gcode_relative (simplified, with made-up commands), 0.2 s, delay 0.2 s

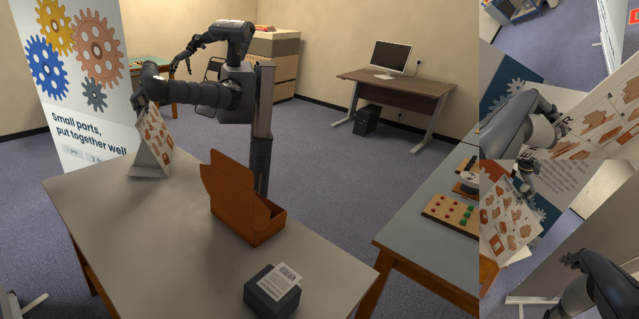R 359 -330 1167, 11 8 -99, 81 57 14, 96, tips 15 -12 123, 21 106 124, 4 106 126, -12 107 121, -28 101 104. L 489 87 1065, -24 0 -97, -97 2 24, 0, tips 16 -39 124, 21 -51 126, 5 -51 125, -12 -50 121, -27 -50 109. Base. Camera 85 1447 1559, -5 -87 -49, -100 4 3

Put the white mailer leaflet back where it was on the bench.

T2 G91 G1 X-17.7 Y0.5 Z7.3 A0.3 B-0.8 C0.0 S0.0
